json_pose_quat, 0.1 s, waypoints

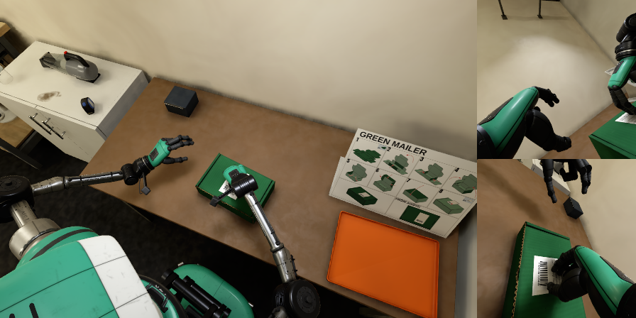R 525 67 94, 7 -6 -100, 46 89 -2, 21, tips 15 29 125, 21 64 125, 4 65 125, -12 65 122, -28 67 110. L 520 274 179, 76 -43 -50, -48 15 -86, 73, tips 15 -2 125, 24 -90 126, 7 -90 126, -10 -41 66, -21 -39 59. Base. Camera 240 -224 1027, 36 32 -87, 56 -83 -7
{"right": {"position": [0.525, 0.067, 0.094], "rotation": [0.040, 0.234, 0.971, -0.019], "gripper": 0.021, "thumb": [0.015, 0.029, 0.125], "index": [0.021, 0.064, 0.125], "middle": [0.004, 0.065, 0.125], "ring": [-0.012, 0.065, 0.122], "little": [-0.028, 0.067, 0.110]}, "left": {"position": [0.520, 0.274, 0.179], "rotation": [0.229, -0.476, 0.722, -0.447], "gripper": 0.073, "thumb": [0.015, -0.002, 0.125], "index": [0.024, -0.090, 0.126], "middle": [0.007, -0.090, 0.126], "ring": [-0.010, -0.041, 0.066], "little": [-0.021, -0.039, 0.059]}, "base": [0.000, 0.000, 0.000]}

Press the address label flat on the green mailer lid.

{"right": {"position": [0.542, 0.067, 0.109], "rotation": [0.039, 0.234, 0.971, -0.022], "gripper": 0.022, "thumb": [0.015, 0.029, 0.124], "index": [0.021, 0.064, 0.126], "middle": [0.004, 0.064, 0.124], "ring": [-0.012, 0.066, 0.122]}, "left": {"position": [0.521, 0.274, 0.178], "rotation": [0.230, -0.478, 0.721, -0.446], "thumb": [0.015, -0.003, 0.125], "little": [-0.022, -0.040, 0.058]}}
